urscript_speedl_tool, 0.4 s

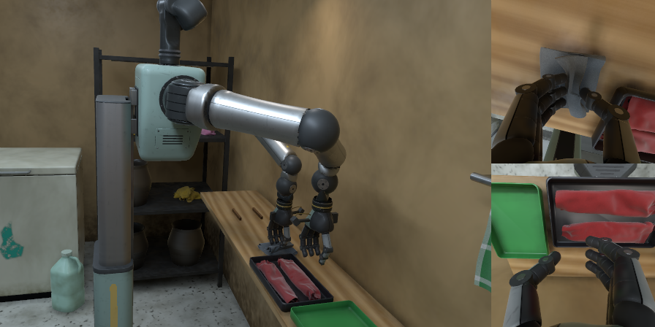R 250 546 1170, 0 100 0, -39 0 92, 39, tips 0 -29 145, 23 28 147, 0 27 147, -23 27 147. L 171 649 1488, -2 100 9, 44 9 -89, 19, tips 0 19 145, 23 -17 146, 0 -17 147, -23 -18 147. Base. Camera 691, 1 23 97, 100 -6 0

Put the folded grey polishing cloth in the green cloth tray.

speedl(in_tool([0.000, 0.000, 0.002, 0.00, 0.00, 0.00]), a=5) # right
rq_move(176) # right
set_thumb([0.000, 0.000, 0.000]) # right
set_index([0.000, 0.000, 0.000]) # right
set_middle([0.000, 0.000, 0.000]) # right
set_ring([0.000, 0.000, 0.000]) # right
speedl(in_tool([0.002, 0.025, -0.007, -0.36, -0.06, 0.00]), a=5) # left
rq_move(199) # left
set_thumb([0.000, 0.006, 0.000]) # left
set_index([0.000, -0.009, 0.000]) # left
set_middle([0.000, -0.009, 0.000]) # left
set_ring([0.000, -0.008, 0.000]) # left
set_base([0.000, 0.000, 0.000])
